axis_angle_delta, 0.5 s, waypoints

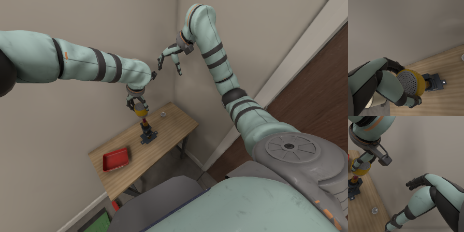R 519 -233 1174, 0 0 -100, 78 63 0, 81, tips 13 -10 103, 18 89 104, 3 90 105. L 480 -67 1042, -22 -21 -95, -68 -67 30, 56, tips 13 -6 104, 17 -75 105, 3 -74 105. Base. Camera 91 -36 1444, 55 -29 -78, -44 -90 2

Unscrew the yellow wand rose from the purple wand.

right position: 0.0 0.0 0.0; rotation: 0.63 0.78 0.03 0.1; thumb: 0.0 0.0 0.0
left position: 0.0 -0.1 0.0; rotation: -0.02 0.11 -0.99 8.7; gripper: 6.2; thumb: 0.0 0.3 0.0; index: 0.0 -0.3 0.0; middle: 0.0 -0.4 0.0
base: 0.0 0.0 0.0
